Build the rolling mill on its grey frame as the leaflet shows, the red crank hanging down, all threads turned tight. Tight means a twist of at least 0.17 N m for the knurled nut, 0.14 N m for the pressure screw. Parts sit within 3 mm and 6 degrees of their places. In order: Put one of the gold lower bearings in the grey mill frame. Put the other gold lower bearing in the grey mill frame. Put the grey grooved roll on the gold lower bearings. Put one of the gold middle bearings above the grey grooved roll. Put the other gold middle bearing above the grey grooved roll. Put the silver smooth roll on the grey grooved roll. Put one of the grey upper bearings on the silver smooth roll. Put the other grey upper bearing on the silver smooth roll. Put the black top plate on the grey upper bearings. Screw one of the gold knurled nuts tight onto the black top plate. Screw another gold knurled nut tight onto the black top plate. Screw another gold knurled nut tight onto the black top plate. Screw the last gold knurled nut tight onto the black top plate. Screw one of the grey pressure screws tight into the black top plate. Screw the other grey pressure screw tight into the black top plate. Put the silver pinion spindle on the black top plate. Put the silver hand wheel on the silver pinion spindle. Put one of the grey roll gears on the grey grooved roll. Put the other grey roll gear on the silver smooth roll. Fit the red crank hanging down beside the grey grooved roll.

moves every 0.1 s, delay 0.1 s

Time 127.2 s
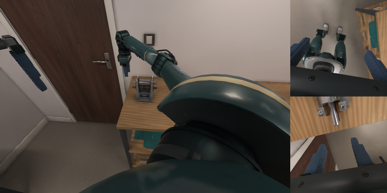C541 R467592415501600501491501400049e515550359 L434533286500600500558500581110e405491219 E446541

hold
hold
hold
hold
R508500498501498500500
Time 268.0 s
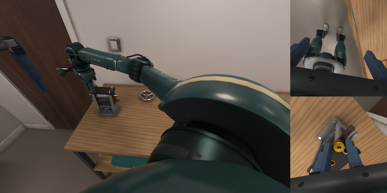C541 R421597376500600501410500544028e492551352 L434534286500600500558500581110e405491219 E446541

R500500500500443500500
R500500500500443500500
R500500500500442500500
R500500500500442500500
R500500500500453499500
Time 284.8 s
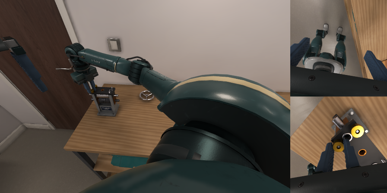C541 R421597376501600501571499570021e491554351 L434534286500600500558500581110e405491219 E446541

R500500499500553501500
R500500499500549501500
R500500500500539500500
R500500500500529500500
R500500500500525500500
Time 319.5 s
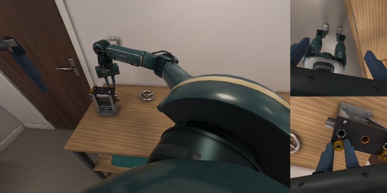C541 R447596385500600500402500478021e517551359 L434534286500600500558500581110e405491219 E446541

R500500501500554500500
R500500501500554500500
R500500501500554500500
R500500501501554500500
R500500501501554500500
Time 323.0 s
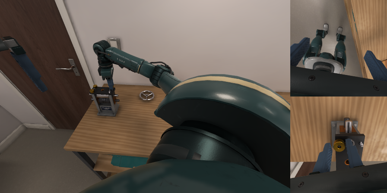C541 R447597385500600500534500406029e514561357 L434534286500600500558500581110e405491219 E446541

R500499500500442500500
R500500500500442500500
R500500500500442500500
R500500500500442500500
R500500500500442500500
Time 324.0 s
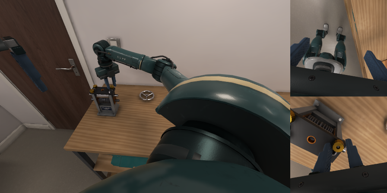C541 R447597385501600501558499582029e515555358 L434534286500600500558500581110e405491219 E446541

R500500500499443500500
R500500500500442500500
R500500500500442500500
R500500500500442500500
R500500500500442500500
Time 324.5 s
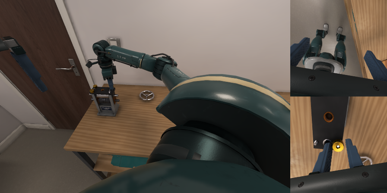C541 R447597385501600501455500589029e516553359 L434534286500600500558500581110e405491219 E446541

R500499500500442500500
R500499500499442500500
R500500500499442500500
R500501500500442500500
R500500500500442500500
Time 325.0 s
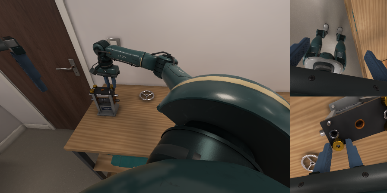C541 R447597385501600501400501500029e516551359 L434534286500600500558500581110e405491219 E446541

R500499500500443500500
R500500500500442500500
R500500500500446500500
R500500500500466500500
hold
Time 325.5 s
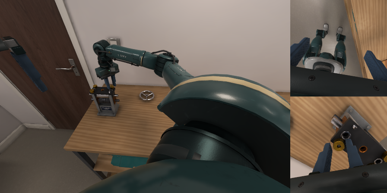C541 R447597385500600501441501420029e517550359 L434534286500600500558500581110e405491219 E446541

hold
hold
R500500500500521500481
R500500500500542500500
R500500500500550500500
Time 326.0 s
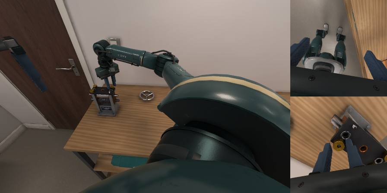C541 R447597385500600501420501440022e517550359 L434534286500600500558500581110e405491219 E446541

R500500501500551500500
R500500501500550500500
R500500501500550500500
R500500501501551500500
R500500501501550500500
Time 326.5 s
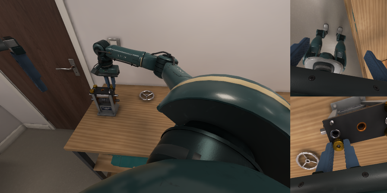C541 R447597385501600501405500531021e516552359 L434534286500600500558500581110e405491219 E446541

R500500501500550500500
R500500501500551500500
R500500501501550500500
R500500501501550500500
R500500501501550500500
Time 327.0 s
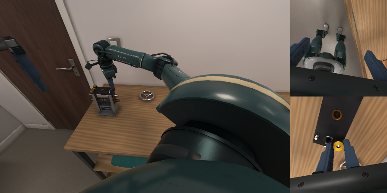C541 R447597385501600501468500595021e516553359 L434534286500600500558500581110e405491219 E446541

R499500501501551501500
R499500501501551501500
R500500501501551500500
R500500501501550500500
R500500501501548500500
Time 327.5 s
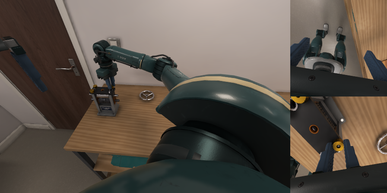C541 R447597385501600500559499581021e516555358 L434534286500600500558500581110e405491219 E446541

R500500502501540500500
R500500502501531500500e497505499
R500500502501526500500
R500500502501525500500
R500500502501525500500
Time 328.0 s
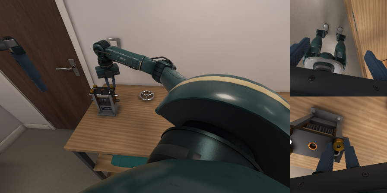C541 R447597385501600500594499533021e515557358 L434534286500600500558500581110e405491219 E446541

R500500502501525500500
R500500502501525500500
R500500502501525500500
R500500502501525500500
R500500502500525500500
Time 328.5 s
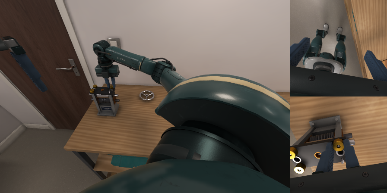C541 R447597385501600500599499486021e515558358 L434534286500600500558500581110e405491219 E446541

R500500502500524500500
R500500501501524500500
R500500501501518500500
R500500500500512500500
R500500500500500500500
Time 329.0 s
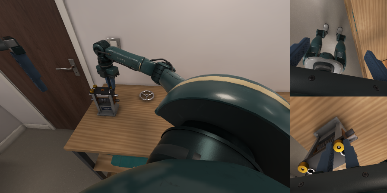C541 R447597385501600501588500452021e514558357 L434534286500600500558500581110e405491219 E446541

hold
hold
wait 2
R500500500500501500500
R500500500500510500500
R500500500500520500500
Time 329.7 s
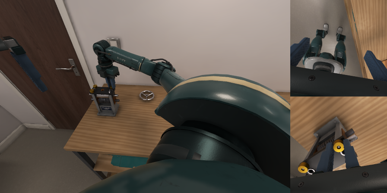C541 R447597385501600501587500450021e514558357 L434534286500600500558500581110e405491219 E446541

R500500500500524500500
R499500500500525500500
R499500500500526500500
R499500500500524500500
R499500500500515501500
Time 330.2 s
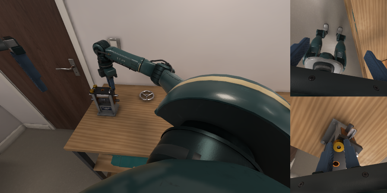C541 R447597385501600501556500417021e514559357 L434534286500600500558500581110e405491219 E446541

hold
hold
R500500501501500500510
hold
R500500500500500500500
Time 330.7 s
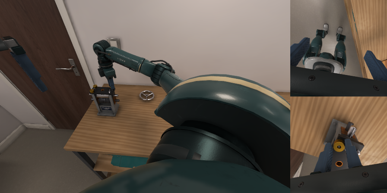C541 R447597385501600501552501415031e514560357 L434534286500600500558500581110e405491219 E446541

hold
hold
R500497500
R500494500
R499492500
R499492500
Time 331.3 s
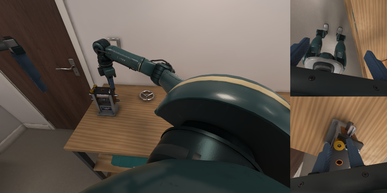C541 R447594385500600501552501415031e514559357 L434534286500600500558500581110e405491219 E446541

R500492500e501492502
R500493500e502489503
R500495500e501493502
Re500499500
hold
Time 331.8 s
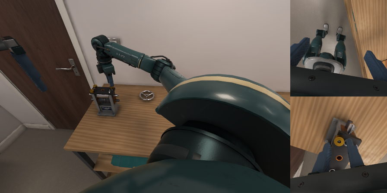C541 R447592385501600501552501415031e514556358 L434534286500600500558500581110e405491219 E446541

hold
R507499498500497500500
R516498496500492500500
R529499493500485500500
R541502489499479500500
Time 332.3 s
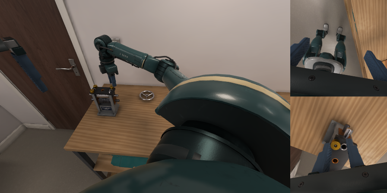C541 R454591383501600501563501422031e522556358 L434534286500600500558500581110e405491219 E446541

R552506486499474500500
R559509485500469500503
R561512484500467500500
R561514483500468500500
R561515483500468499500
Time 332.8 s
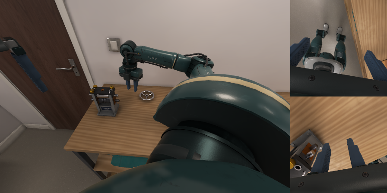C541 R484597375500600501594501467034e556548353 L434534286500600500558500581110e405491219 E446541

R562515484499468499500
R562515484499467500500e547449465
R561514484500467500500e538451462
R561514485500468500500
R562515485500468499500
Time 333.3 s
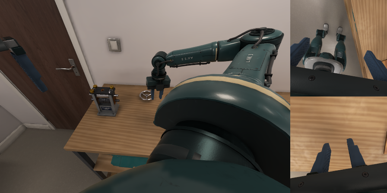C541 R518605366500600501596500528034e580521334 L434534286500600500558500581110e405491219 E446541

R562515484500468499500
R562514484500467500500e516476462
R561514484500467500500e514483464
R561515484500467499500e512487467
R562515484500467499500e511492470
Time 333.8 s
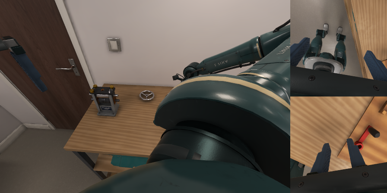C541 R552613357500600501563500578034e589508314 L434534286500600500558500581110e405491219 E446541

R562515485500467499500e511497472
R561516484500467499500e512503473
R560518484500468499500e513510474
R560521484500468500500
R558523484499468500500e508513487
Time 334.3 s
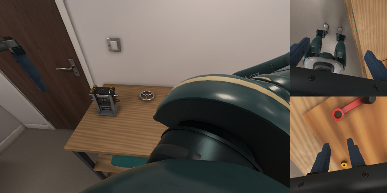C541 R585623348499600501508499600034e596512299 L434534286500600500558500581110e405491219 E446541

R552522485499471499500e504509497
R545519488500475499500e504510499
R533514492500482499500e503509500
R521509495500488499500e503509499
R510504497e502505498
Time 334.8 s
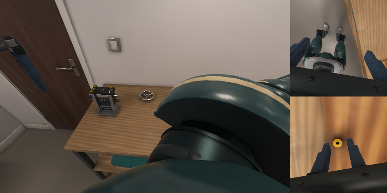C541 R606632343499600500469500595034e598518297 L434534286500600500558500581110e405491219 E446541

hold
hold
hold
R500502501
R500504501500499500500
R499507501
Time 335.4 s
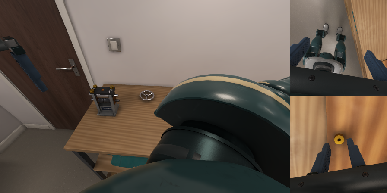C541 R607633342500600500468500595034e598519298 L434534286500600500558500581110e405491219 E446541

R499509501
R500511501
R500511501
R500508501
R500504500
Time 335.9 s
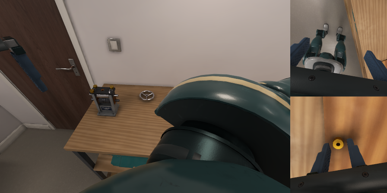C541 R607638343500600500467500594034e599522300 L434534286500600500558500581110e405491219 E446541

hold
hold
R500500499500500500474
hold
hold
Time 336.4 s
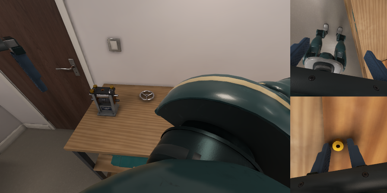C541 R607639343500600500467500594025e599522300 L434534286500600500558500581110e405491219 E446541

hold
hold
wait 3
R497496501
R492490502500498500500
R480484504500495500500
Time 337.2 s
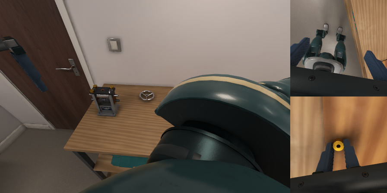C541 R606638343500600500467500594021e598520300 L434534286500600500558500581110e405491219 E446541

R466481507500493500500
R452480510500491500500
R442480512500488500500e485478519
R437481512500487500500e485483519
R435482512500487500500e487488519
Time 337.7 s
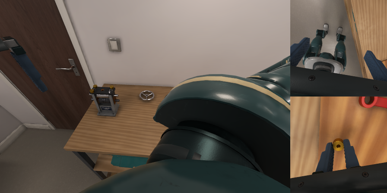C541 R582627348501600500451500587021e591508309 L434534286500600500558500581110e405491219 E446541

R435482512500487501500
R436482513500487501500
R436482513500486500500
R436482512500486500500e493513523
R435482512500487501500e493520526
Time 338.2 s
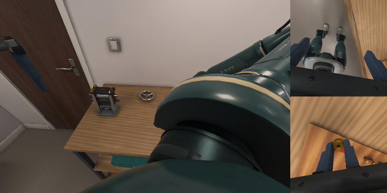C541 R547617355501600500430501572021e585509321 L434534286500600500558500581110e405491219 E446541

R435482513500487501500e490525531
R436482513500487501500e486531534
R436482513500487501500
R435482512500486500500
R436482512500486500500
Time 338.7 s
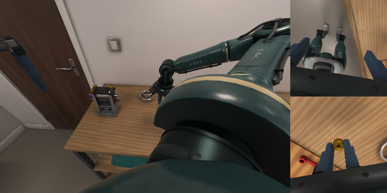C541 R512607361500600500415500552021e576527340 L434534286500600500558500581110e405491219 E446541

R436483513500487500500
R436483512500487500500
R436484512500487500500
R436484512500486500500e433536521
R435484511500486500500e431522515
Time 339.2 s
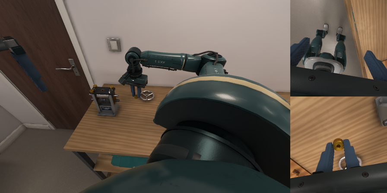C541 R477598369500600500404500529021e546554356 L434534286500600500558500581110e405491219 E446541

R437485511501487501500
R446490509501489501500
R457494508501491500500e456494502
R473499506500494500500e473492501
R486502503500497501500
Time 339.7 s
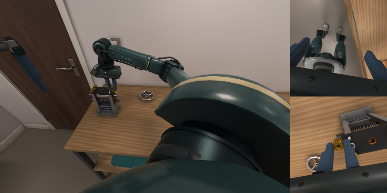C541 R448591374501600500400501509021e519555359 L434534286500600500558500581110e405491219 E446541

R495503501
hold
R500501500500499500500
hold
hold
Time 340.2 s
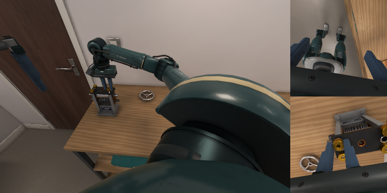C541 R446592374500600500400500507021e518555358 L434534286500600500558500581110e405491219 E446541

R500501500
R500503500
R500505500501501499500
R500507500
R500507500
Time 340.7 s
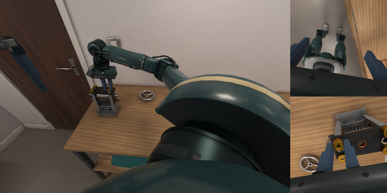C541 R446594374501600501400501507021e517555358 L434534286500600500558500581110e405491219 E446541

R500506500
R500504500
R500502500
hold
hold
R500500500
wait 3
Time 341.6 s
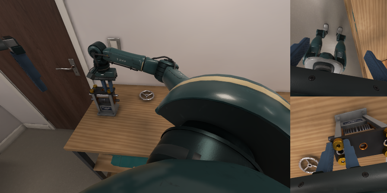C541 R446596374501600501400501507021e518556358 L434534286500600500558500581110e405491219 E446541

R500501500500523500500
R500502500500546500500
R500503500500554501500
R500503500500554501500
R500503501500554500500
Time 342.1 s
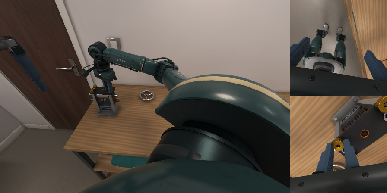C541 R446596374500600501432500573021e517557358 L434534286500600500558500581110e405491219 E446541

R499503501500554500500
R499503501500555500500
R499503501500555501500e501500500
R499503501500555501500
R499503502500555500500
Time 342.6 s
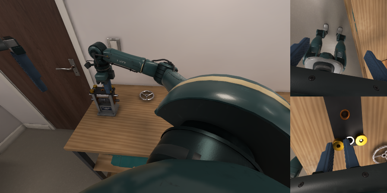C541 R446596374500600500527500596021e517559358 L434534286500600500558500581110e404491219 E446541

R499503502500554500500
R499503502501554500500e502498501
R499503502501554500500
R499503503501555500500
R500503503501555500500
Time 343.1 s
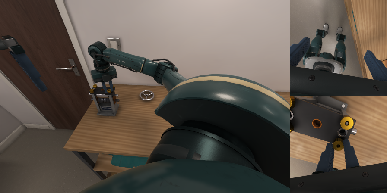C541 R446595374501600500596499528021e517559358 L434533286500600500558500581110e405491219 E446541

R500503503501555500500e500500500
R500504503501555500500e502496501
R500504503501555500500e502499500
R501504503500555500500e501501500
R501504503500555500500e500505499
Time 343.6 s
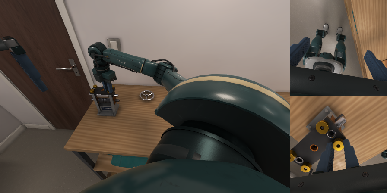C541 R446596374500600500573500432021e517559358 L434534286500600500558500581110e405491219 E446541

R501504503500555500500
R501504502500551500500
R501504502501532500500
R502504502500512499500
R502504502500502499500
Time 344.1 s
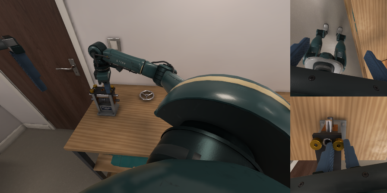C541 R446596374500600500513500401021e516561357 L434533286500600500558500581110e405491219 E446541

hold
R500500501500500500500
hold
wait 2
R500500500500500500500
hold
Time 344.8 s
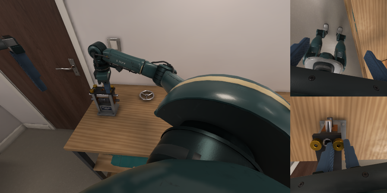C541 R446596374500600500512500401021e516561357 L434533286500600500558500581110e405491219 E446541

hold
hold
R500500500500500500510
R500500500500500500507
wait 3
R500501501500484500500
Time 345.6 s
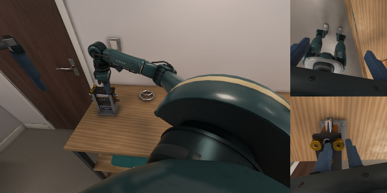C541 R446596374500600500512500401028e516561357 L434533286500600500558500581110e405491219 E446541

R501503501501460500500
R501503501501446500500
R501501500500442499500
R500500500500442499500
R500500500500442500500
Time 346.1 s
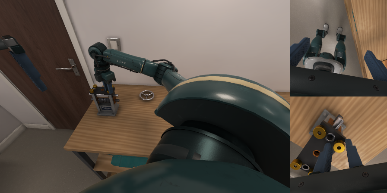C541 R446596374500600501587500450028e517558358 L434533286500600500558500581110e405491219 E446541

R500500500500441500500
R500499501500442500500
R500499500500442500500
R500499500500442500500
R500500500500441500500
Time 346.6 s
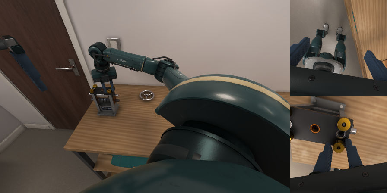C541 R446596374500600501584499555028e518556358 L434533286500600500558500581110e405491219 E446541

R500500500500442500500
R500500500500442500500
R500500500500442500500
R500500500500442500500
R500499500500441500500
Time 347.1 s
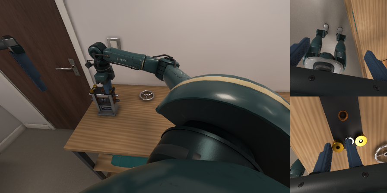C541 R446596374500600500490500599028e518554359 L434533286500600500558500581110e405491219 E446541

R500499500500442500500
R501500500500442499500
R500500500500441500500
R500499500500442500500
R500499500500442500500
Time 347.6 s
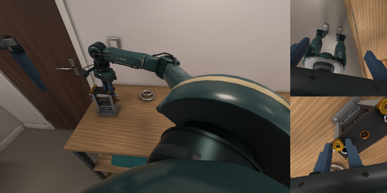C541 R446596374501600501407500536028e519552359 L434533286500600500558500581110e405491219 E446541

R500500500500441500500
R500500500500441500500
R500500500500442500500
R500499500500442500500
R500499500500442500500
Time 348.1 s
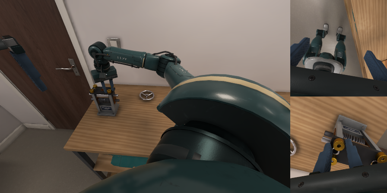C541 R446596374500600501425501433028e519551359 L434533286500600500558500581110e405491219 E446541

R500500500501457500500
R500501500501480500500
hold
hold
R500500500500523500482
